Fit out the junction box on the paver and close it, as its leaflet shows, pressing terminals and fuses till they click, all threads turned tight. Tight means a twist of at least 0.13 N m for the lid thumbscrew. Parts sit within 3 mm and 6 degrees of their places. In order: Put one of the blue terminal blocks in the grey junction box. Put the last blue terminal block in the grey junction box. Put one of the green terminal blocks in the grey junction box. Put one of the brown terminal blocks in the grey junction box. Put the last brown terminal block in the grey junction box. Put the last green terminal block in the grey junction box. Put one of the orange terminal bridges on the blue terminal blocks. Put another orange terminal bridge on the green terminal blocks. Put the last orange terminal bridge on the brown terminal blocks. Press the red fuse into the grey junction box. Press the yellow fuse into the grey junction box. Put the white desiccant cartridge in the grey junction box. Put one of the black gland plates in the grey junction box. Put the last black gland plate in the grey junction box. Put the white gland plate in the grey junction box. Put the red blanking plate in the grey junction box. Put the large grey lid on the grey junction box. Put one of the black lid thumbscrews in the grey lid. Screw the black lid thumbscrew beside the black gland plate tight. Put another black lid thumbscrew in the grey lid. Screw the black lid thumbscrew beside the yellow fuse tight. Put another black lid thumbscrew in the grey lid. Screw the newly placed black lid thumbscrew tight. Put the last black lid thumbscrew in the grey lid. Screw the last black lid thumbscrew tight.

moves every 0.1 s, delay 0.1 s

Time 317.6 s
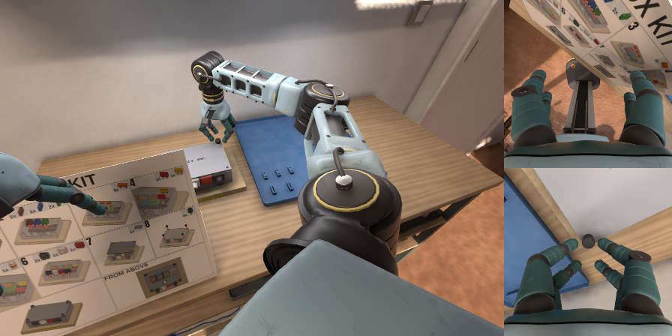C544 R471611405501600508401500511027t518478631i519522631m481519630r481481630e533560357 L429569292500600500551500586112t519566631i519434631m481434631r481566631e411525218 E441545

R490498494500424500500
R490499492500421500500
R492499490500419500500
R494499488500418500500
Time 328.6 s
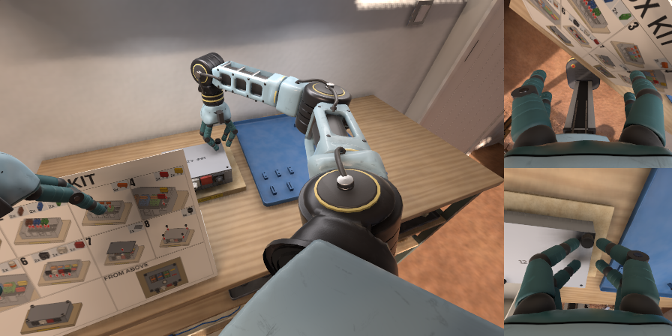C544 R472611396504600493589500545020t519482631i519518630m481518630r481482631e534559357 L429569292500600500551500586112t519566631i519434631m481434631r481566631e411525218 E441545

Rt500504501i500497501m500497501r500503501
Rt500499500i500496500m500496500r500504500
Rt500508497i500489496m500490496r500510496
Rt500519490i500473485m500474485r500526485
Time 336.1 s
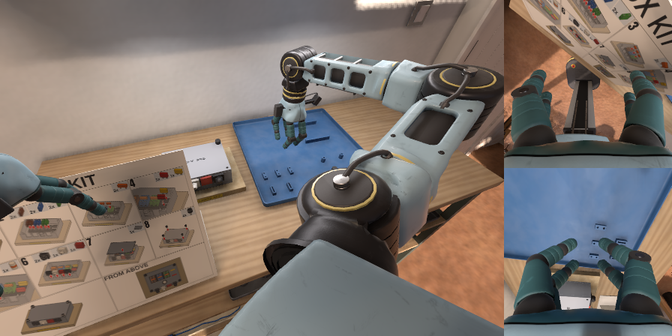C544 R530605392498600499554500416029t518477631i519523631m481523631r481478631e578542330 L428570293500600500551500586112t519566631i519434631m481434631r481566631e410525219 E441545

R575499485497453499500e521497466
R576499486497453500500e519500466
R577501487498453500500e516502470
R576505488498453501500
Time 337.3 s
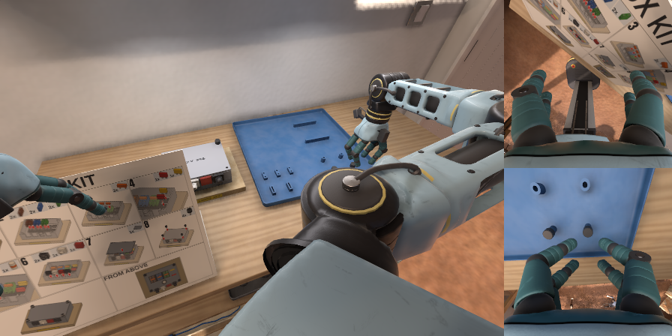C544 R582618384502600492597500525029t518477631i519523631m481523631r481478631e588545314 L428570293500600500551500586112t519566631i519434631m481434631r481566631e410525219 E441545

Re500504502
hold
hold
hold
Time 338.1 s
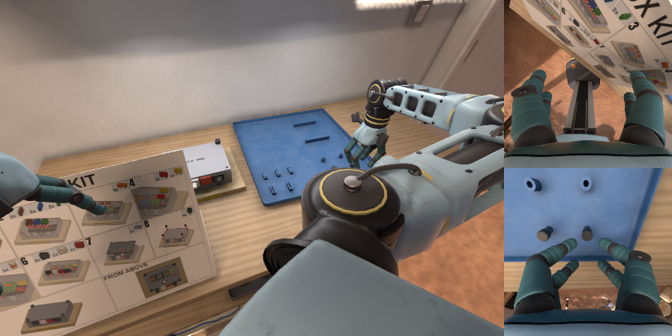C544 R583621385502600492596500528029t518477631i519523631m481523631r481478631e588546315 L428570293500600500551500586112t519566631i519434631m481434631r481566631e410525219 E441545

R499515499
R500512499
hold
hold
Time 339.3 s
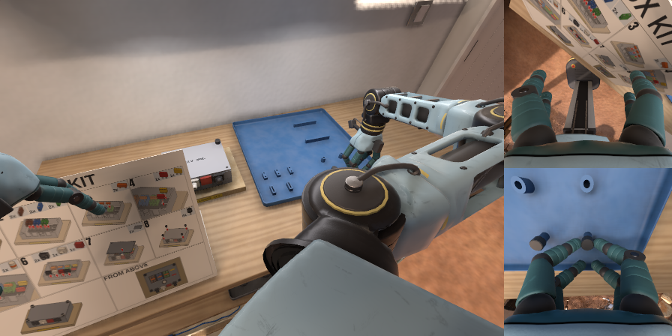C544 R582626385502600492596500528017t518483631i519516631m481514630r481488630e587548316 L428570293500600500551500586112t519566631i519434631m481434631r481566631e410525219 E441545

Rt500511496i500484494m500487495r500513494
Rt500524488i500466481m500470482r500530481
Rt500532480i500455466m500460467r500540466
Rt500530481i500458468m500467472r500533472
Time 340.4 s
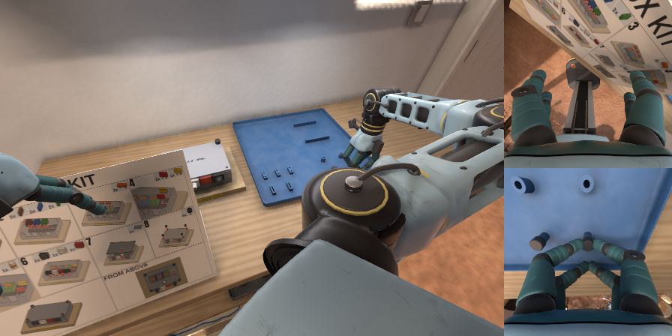C544 R582626385502600492596500528010t518487629i519514630m481505627r481496627e587548316 L428570293500600500551500586112t519566631i519434631m481434631r481566631e410525219 E441545

R497468499500498500500e501493496
R493457500500493500500e501492495
R482450503500481501500
R471447505501469502500
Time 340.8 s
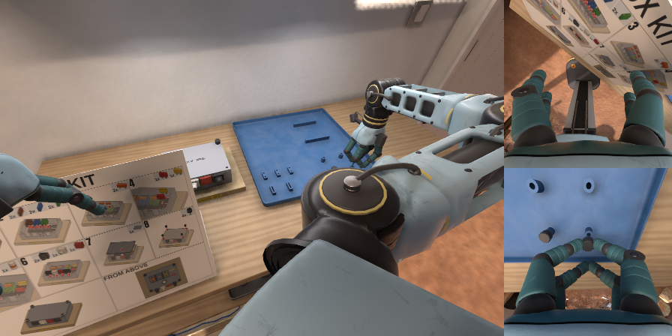C544 R581619385502600492595500530010t518487629i519514630m481505627r481496627e587546315 L428570293500600500551500586112t519566631i519434631m481434631r481566631e410525219 E441545

R456454508501459503500
R445462510502454503500
R436474511501452502500e491501520
R431483510502452502500
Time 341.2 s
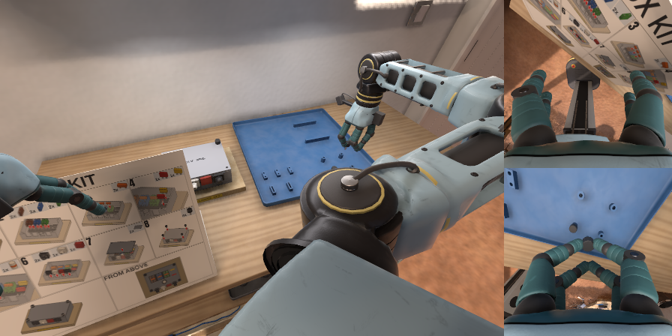C544 R571604387503600494579501562010t518487629i519514630m481505627r481496627e587543316 L428570293500600500551500586112t519566631i519434631m481434631r481566631e410525219 E441545

R429490508501452502500
R428495505501452502500
R427497502502452501500
R426498499502451501500
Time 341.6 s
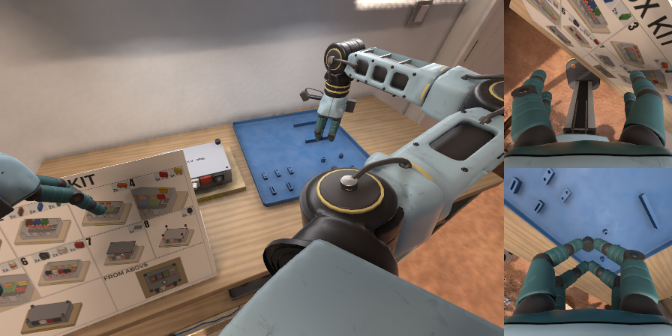C544 R549600390504600497538501592010t518487629i519514630m481505627r481496627e583543324 L428570293500600500551500586112t519566631i519434631m481434631r481566631e410525219 E441545

R425499495502451501500e478511532
R425499491501452500500
R425499487502452500500
R425499484502452499500
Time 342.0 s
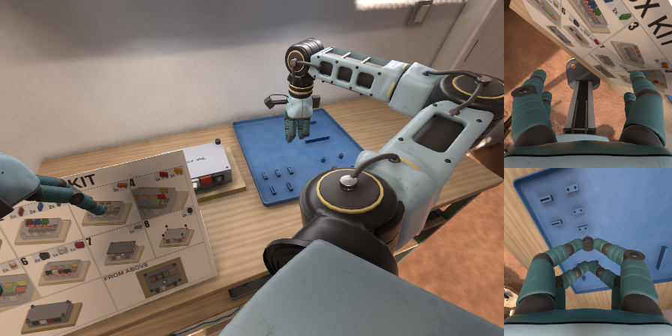C544 R526600390504600501487500599010t518487629i519514630m481505627r481496627e577546333 L428570293500600500551500586112t519566631i519434631m481434631r481566631e410525219 E441545

R425499480502452499500
R424499477501452499500
R426501474501453498500t500528484i500456465
R430503474501456498500
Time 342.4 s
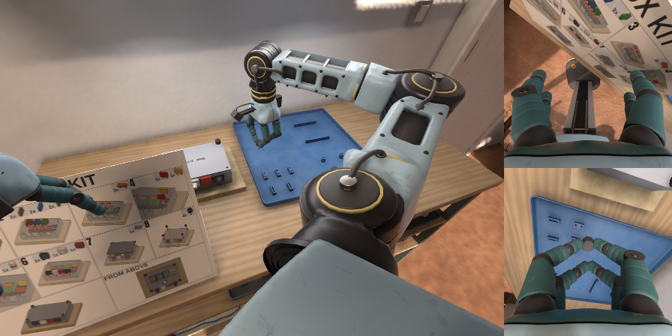C544 R500600384504600505435499576010t518487629i519514630m481505627r481496627e563550346 L428570293500600500551500586112t519566631i519434631m481434631r481566631e410525219 E441545

R445509478501465499500
R462513484501476499500
R480513490500486500500
R491510494
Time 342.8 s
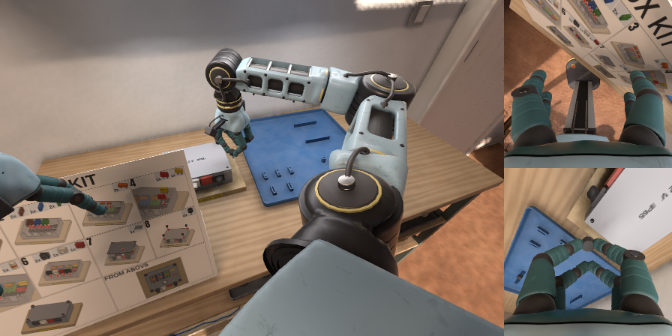C544 R485602378504600507413500550010t518487629i519513630m481505627r481496627e555552351 L428570292500600500551500586112t519566631i519434631m481434631r481566631e411525218 E441545

hold
hold
hold
hold
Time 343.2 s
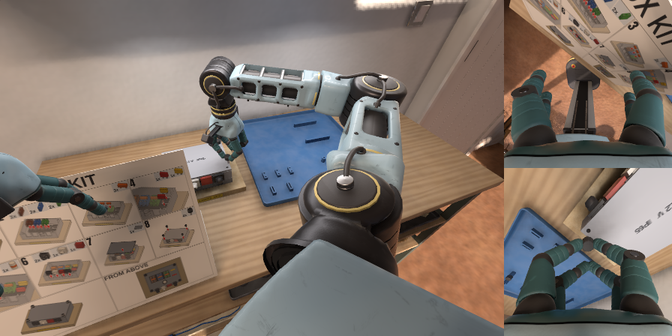C544 R482605377504600507410500545010t518487629i519513630m481505627r481496627e554553351 L428570293500600500551500586112t519566631i519434631m481434631r481566631e411525219 E441545

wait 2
R500500498
R499502497
R498504496
R498505496
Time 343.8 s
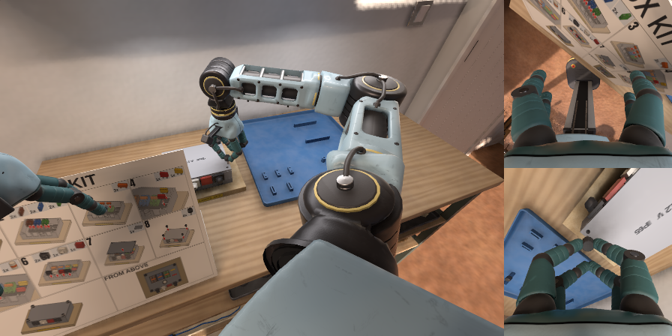C544 R482606377504600507411500545010t518487629i519513630m481505627r481496627e554553351 L428570293500600500551500586112t519566631i519434631m481434631r481566631e411525219 E441545

R498506496t500527485i500457465m500467473r500532473
R499506497
R500507498
R500507498
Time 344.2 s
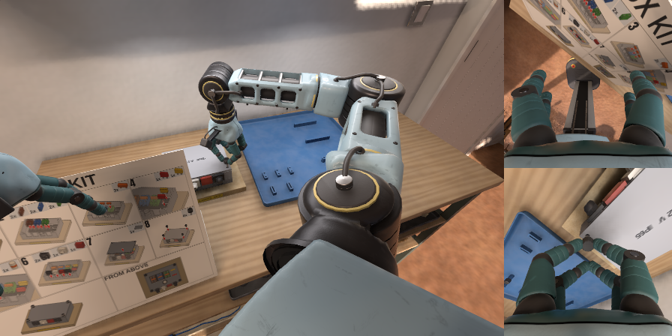C544 R481608376504600507411500545010t518487629i519513630m481505627r481496627e553553352 L428570293500600500551500586112t519566631i519434631m481434631r481566631e411525219 E441545

R500507499
R501507499
R501507499
R501507499
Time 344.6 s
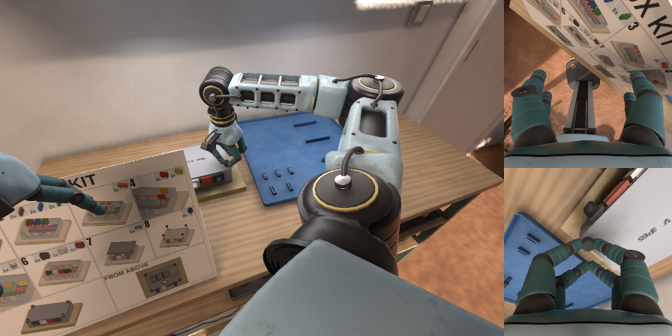C544 R482610376504600507411500545010t518487629i519513630m481505627r481496627e553554352 L428570293500600500551500586112t519566631i519434631m481434631r481566631e411525219 E441545

R500506498
hold
hold
hold
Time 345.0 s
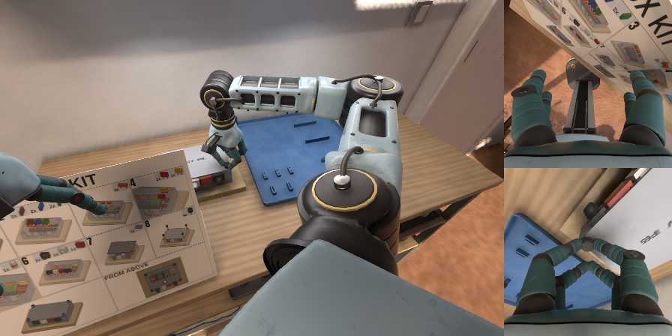C544 R481612376504600507411500545010t519486630i519513630m481505627r481496627e553554352 L428570293500600500551500586112t519566631i519434631m481434631r481566631e411525219 E441545

R502502498500517500500i500458466m500468474r500532474
R505502497500535500500
R507502494500555500500
R507502492500568499500
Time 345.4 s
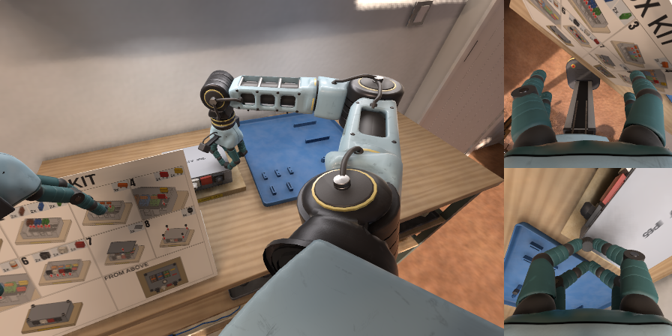C544 R482612376504600506421500561010t518486630i519513630m481506627r481496627e553554352 L428570293500600500551500586112t519566631i519434631m481434631r481566631e411525219 E441545

R506502490500576499500
R505501489500580499500
R503501488500582499500
R501502487500582499500
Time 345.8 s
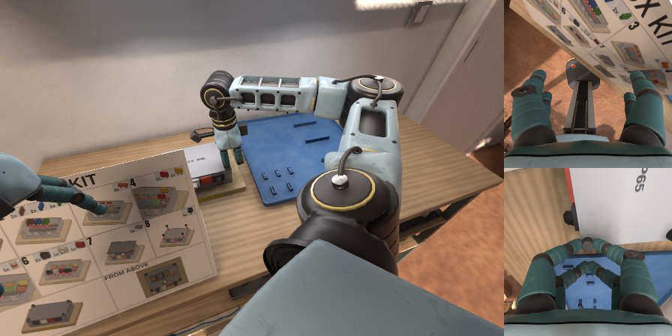C544 R484612373507600501486500599010t518486630i519513630m481506627r481496627e553554352 L428570293500600500551500586112t519566631i519434631m481434631r481566631e411525219 E441545

R498502487500582499500
R496502488500582499500
R494502489499582500500
R493502491499582500500
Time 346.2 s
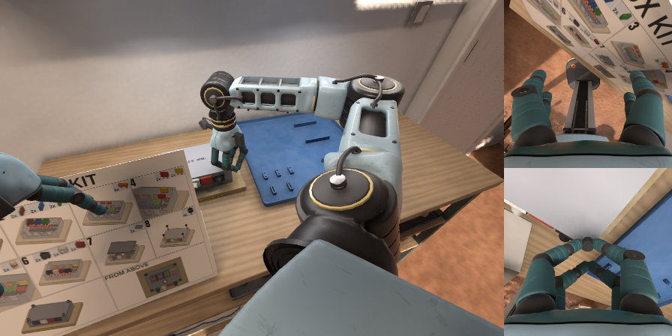C544 R483612370505600495574500567010t518486630i519513630m481506627r481496627e553554352 L428570293500600500551500586112t519566631i519434631m481434631r481566631e411525219 E441545

R491502493499582500500
R490502495499582500500
R490502497499582500500
R490502499499582500500
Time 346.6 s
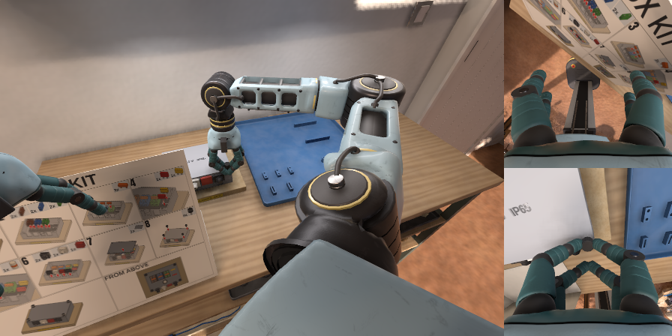C544 R479612368499600493599500488010t519486630i519513630m481506627r481496627e554554352 L428570293500600500551500586112t519566631i519434631m481434631r481566631e411525219 E441545

R491502502499582500500
R492502504499582500500
R493502506499582500500
R495502507499582501500
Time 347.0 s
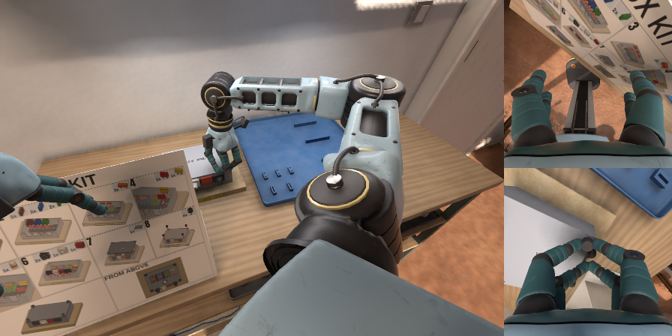C544 R477612370494600495564500423010t519486630i519513629m481506627r481496627e554554351 L428570293500600500551500586112t519566631i519434631m481434631r481566631e411525219 E441545

R497502508499582501500
R499502509499583501500
R502502509500583500500
R504502508500583500500
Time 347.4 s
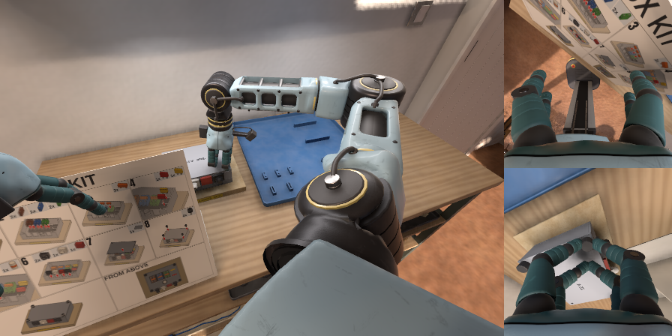C544 R476612373492600502473500404010t518486630i519512629m481506627r481496627e554554352 L428570293500600500551500586112t519566631i519434631m481434631r481566631e411525219 E441545

R506502507500582500500
R507502506500580501500
R508502504500572501500
R507502502500561500500t500522489i500465476m500474481r500526481
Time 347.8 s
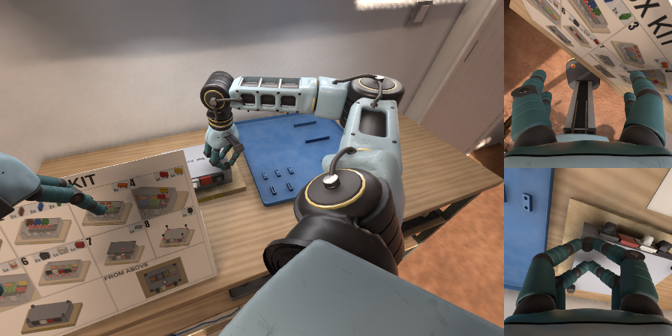C544 R477612376496600507415500448010t518486630i519512629m481506627r481496627e553554352 L428570293500600500551500586112t519566631i519434631m481434631r481566631e411525219 E441545

R505502501500542500500t500508497i500487494m500490495r500510495
Rt500499500i500501500m500501500r500499500
Rt500497500i500503500m500503500r500497500
Ri500503500m500503500r500497500
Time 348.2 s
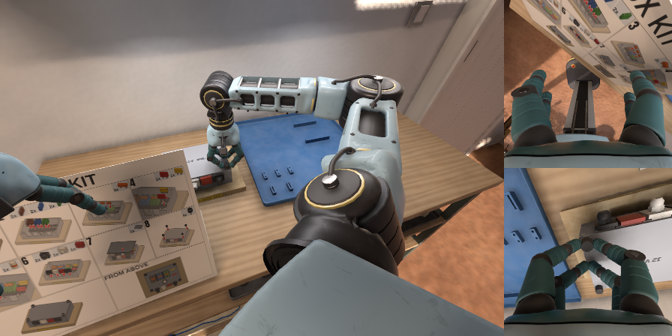C544 R479612377499600508401500490015t518484630i519514630m481508628r481494628e553554352 L428570293500600500551500586112t519566631i519434631m481434631r481566631e411525219 E441545

hold
R500500499501498500500t500496500i500506501m500507501r500493501
R498500498501484500500t500494501i500509502m500510502r500489502
R496499497500466500500t500494501i500511502m500510502r500488503
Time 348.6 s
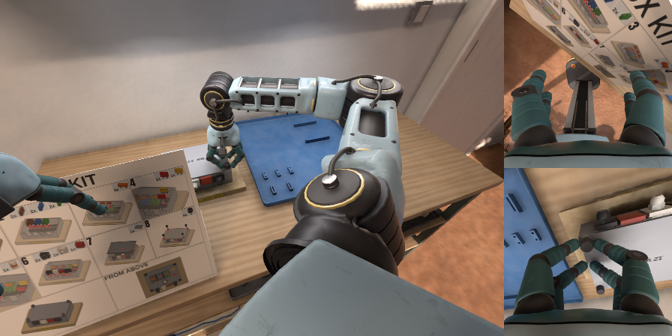C544 R479612377499600508401500489018t518481630i519515629m481512628r481490628e553554352 L428570293500600500551500586112t519566631i519434631m481434631r481566631e411525219 E441545

R494499495500446500500t500498501i500511502m500508502r500490502
R492498492500432500500i500511503
R493498490501424500500m500504501r500496501
R494498489501420500500i500506502
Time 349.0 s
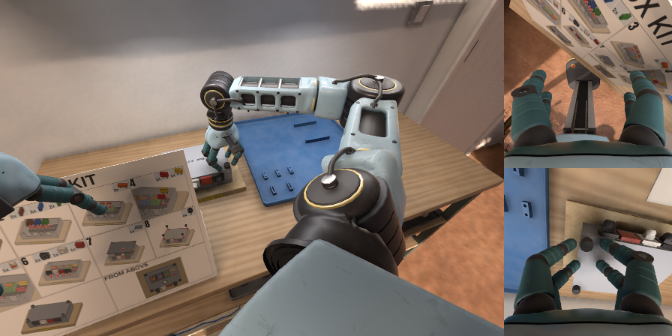C544 R477612375495600506420500440032t518477631i519525631m481520630r481479630e553554352 L428570293500600500551500586112t519566631i519434631m481434631r481566631e411525219 E441545

R496498488500419500500
R498497488500418500500i500496499
R501497487500418500500i500494499
R503497488500418501500
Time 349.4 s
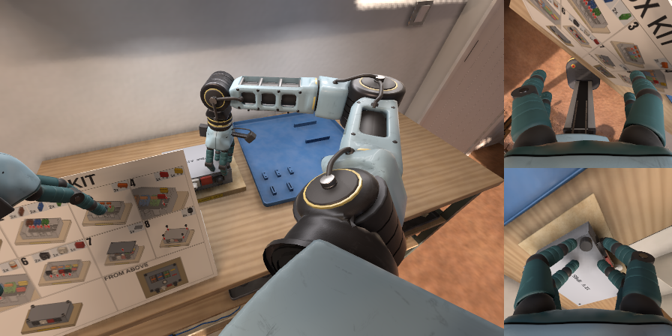C544 R476612372492600500494500400034t518477631i519528632m481522631r481478631e554554351 L428570293500600500551500586112t519566631i519434631m481434631r481566631e411525219 E441545

R505498488500419501500
R508498490500419501500
R510499491500418500500
R511499493500418500500
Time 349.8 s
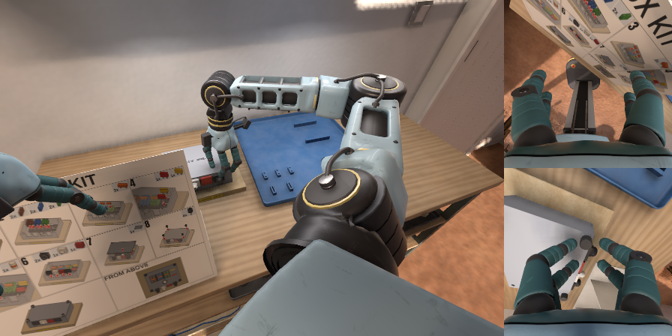C544 R477611369494600494572500430030t518477631i519523631m481522631r481478631e554553351 L428570293500600500551500586112t519566631i519434631m481434631r481566631e411525219 E441545

R511499496500418500500
R511499499500418500500
R512499501500418500500
R511500503500418500500
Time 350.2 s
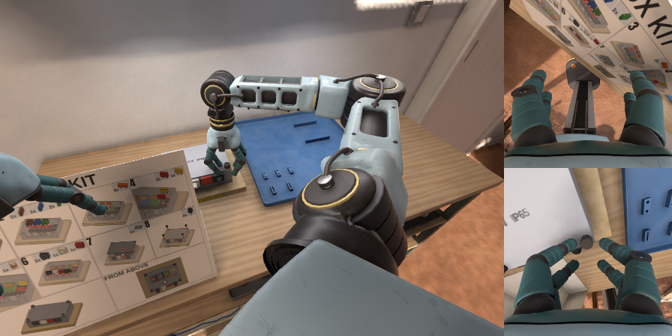C544 R481611368501600492600500510029t518477631i519523631m481522631r481478631e554553351 L428570293500600500551500586112t519566631i519434631m481434631r481566631e411525219 E441545

R510500505500419500500
R508499507500419500500
R506499509500419500500
R504499510500418500500
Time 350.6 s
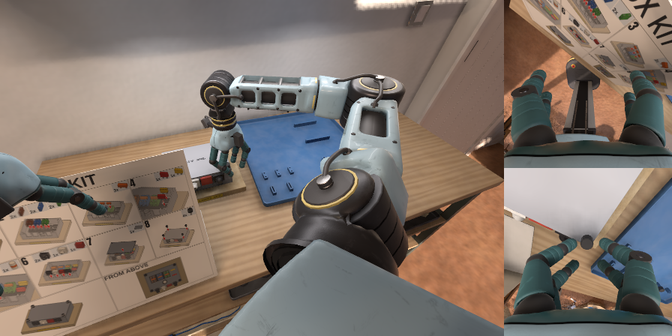C544 R484611370507600495557500582029t518477631i519523631m481522631r481478631e553554352 L428570293500600500551500586112t519566631i519434631m481434631r481566631e411525219 E441545

R501499510500418500500
R499499510500418500500
R496499509500418500500
R494499508500420500500i500498500r500501500
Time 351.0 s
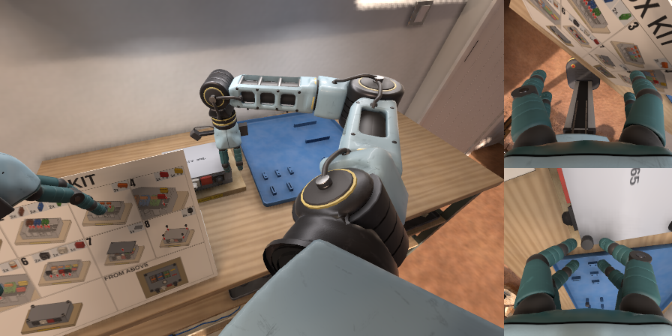C544 R484611374508600502474500597029t518477631i519523631m481522631r481478631e553554352 L428570293500600500551500586112t519566631i519434631m481434631r481566631e411525219 E441545

R493499506501428500500t500505499i500491498m500492498r500508498
R494499504501440500500t500501500i500498500m500499500r500501500
R496499502501459500500t500507498i500489497m500489497r500510497
R498499500500477500500t500499501i500502501m500502501r500498501
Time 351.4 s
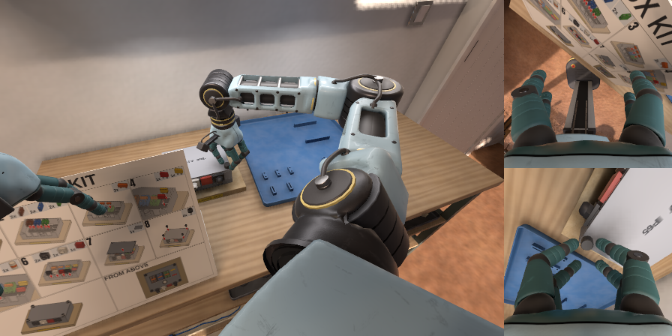C544 R482611376504600508413500549022t518480630i519518631m481519630r481482630e553554352 L428570293500600500551500586112t519566631i519434631m481434631r481566631e411525219 E441545

hold
Ri500505501
Rr500497501
hold
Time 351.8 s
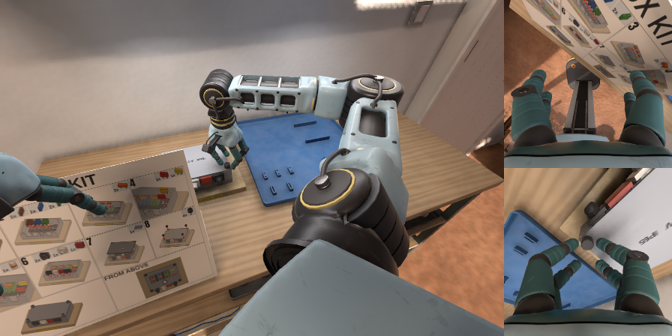C544 R481611376504600507409500542024t518479631i519520631m481520631r481480631e553554352 L428570293500600500551500586112t519566631i519434631m481434631r481566631e411525219 E441545

hold
R502500500t500502500i500499500m500499500r500501500
Rt500506500i500495500m500495500r500505500
hold
Rt500506500i500495500m500495500r500505500
R501499499t500504500i500495500m500495500r500505500
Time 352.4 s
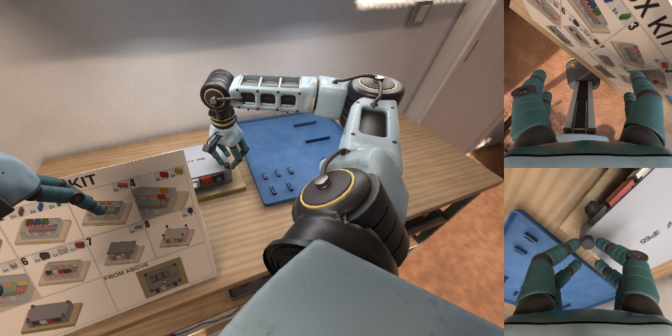C544 R482611377504600507409500542017t518484632i519517631m481517631r481483631e553554352 L428570293500600500551500586112t519566631i519434631m481434631r481566631e411525219 E441545

Rt500506497i500493497m500493497r500507497
Rt500516492i500478489m500479489r500521489
R501499499500503500500t500523487i500467480m500470481r500530481
R503499497500517500500t500521489i500470483m500477486r500523486
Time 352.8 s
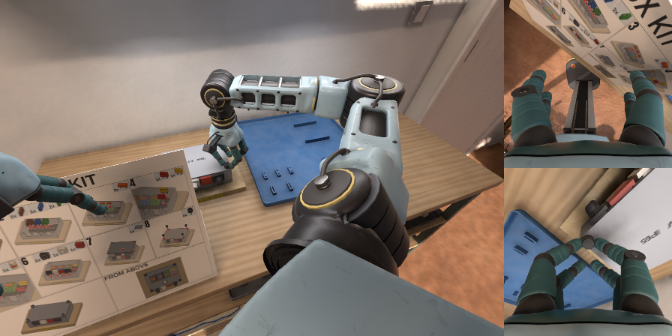C544 R482611377504600507409500542013t518486631i519515631m481509628r481491629e553554352 L428570293500600500551500586112t519566631i519434631m481434631r481566631e411525219 E441545

R505499496500534500500t500521489i500469482m500480488r500521487
R507498493500554500500t500522489i500468481m500479487r500522486
R507498491500568500500i500467481m500478487
R506498489500576500500
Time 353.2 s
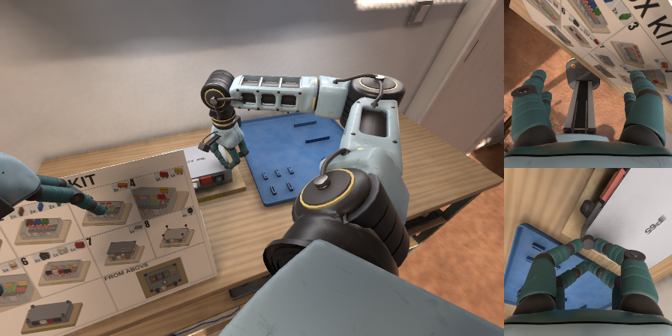C544 R483611376505600506424500565011t518487630i519514630m481505627r481495627e554553351 L428570293500600500551500586112t519566631i519434631m481434631r481566631e411525219 E441545

R505498487500580500500
R502498487500581500500
R500498487500582500500i500469482m500479487r500521487
R497498487500582500500t501521489m500480487
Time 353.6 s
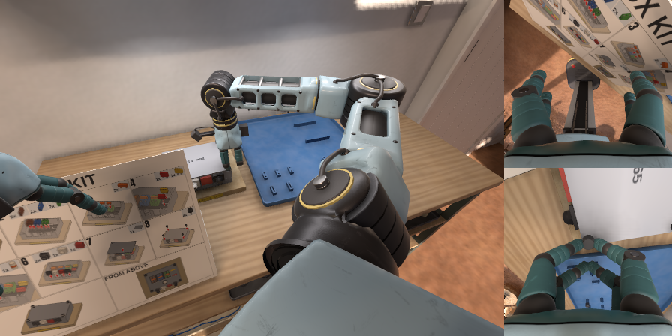C544 R484611372508600500495500600011t518487630i519514630m481505627r481495627e554553351 L428570292500600500551500586112t519566631i519434631m481434631r481566631e411525218 E441545

R495498488500582500500
R493498490500582500500t501520490i500470483m500481488r500520488
R491498492500582500500
R490498494500582500500
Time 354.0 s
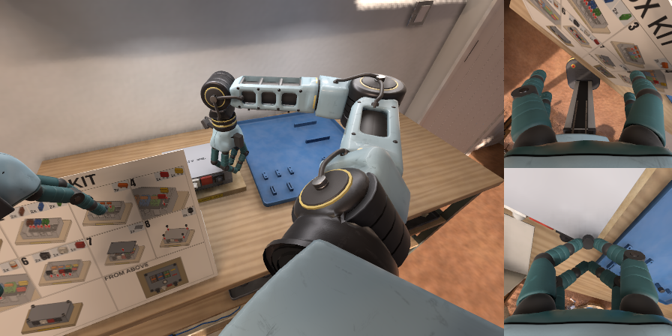C544 R483611369506600494573500568011t519487630i519514630m481505627r481495627e554553351 L429570293500600500551500586112t519566631i519434631m481434631r481566631e411525219 E441545

R489498497500582500500
R489498499500582500500
R490498502500582500500
R491498504500582500500
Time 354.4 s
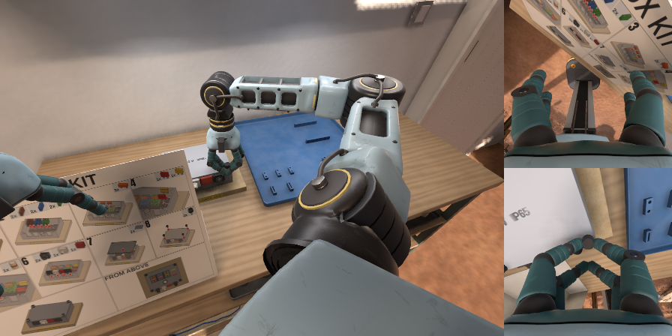C544 R479611368499600492599500489011t519487630i519514630m481505627r481495627e554553351 L429570293500600500551500586112t519566631i519434631m481434631r481566631e411525219 E441545

R492498506500582500500
R494498508500582500500
R496498509500582500500
R499498510500582500500
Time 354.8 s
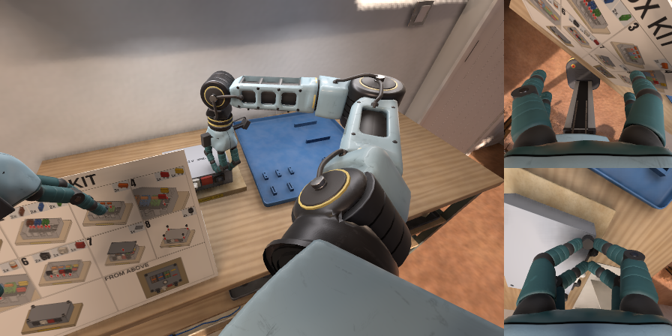C544 R476612370493600495556500417011t519487630i519514630m481505627r481495627e554553351 L429570292500600500551500586112t519566631i519434631m481434631r481566631e411525218 E441545

R501498510501582500500
R504498510501582500500
R506498509500582500500
R509498508500582500500
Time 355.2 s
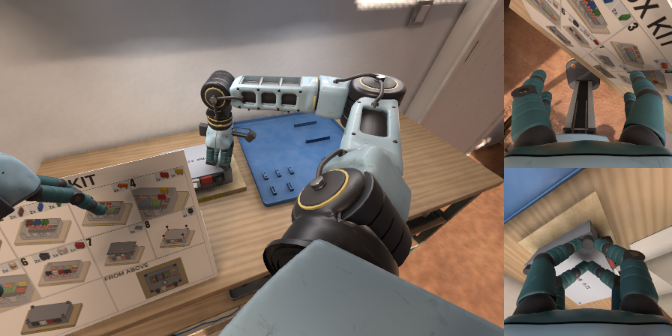C544 R475612373492600502473500404011t519487630i519514630m481505627r481495627e554553351 L429570292500600500551500586112t519566631i519434631m481434631r481566631e411525218 E441545

R510498506500581500500
R510498504500572499500
R509498502500561499500t500516493i501476488m500485491r500516491
R507498500500541500500t500505498i500492497m500495498r500505498
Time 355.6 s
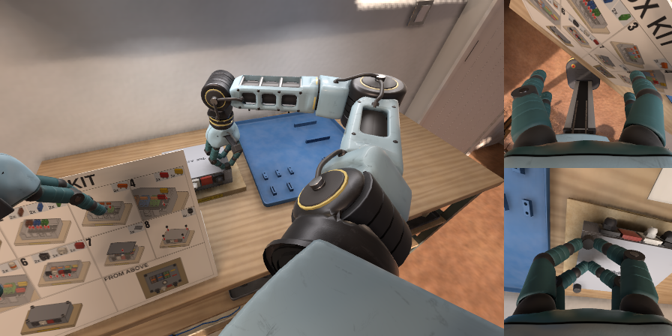C544 R478612376496600507410500456011t519487630i519514630m481505627r481495627e554553351 L429570292500600500551500586112t519566631i519434631m481434631r481566631e411525218 E441545

Rt500499500i500501500m500501500r500499500
Rt500497500i500503500m500503500r500497500
Rt500496500i500504500m500504500r500496500
hold
